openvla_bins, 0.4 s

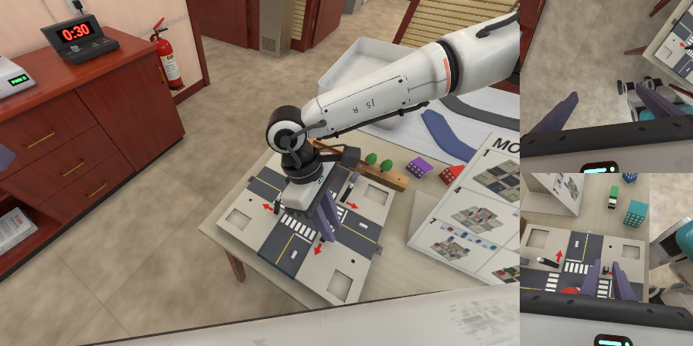R 157 124 469, 44 75 50, -56 66 -50, 26. L -366 -11 236, 0 60 80, 99 -10 8, 128. Base. Camera 1345, 0 -60 -80

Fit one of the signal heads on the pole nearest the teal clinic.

158 134 85 127 150 155 51 128 128 128 128 128 128 255 128 128 128
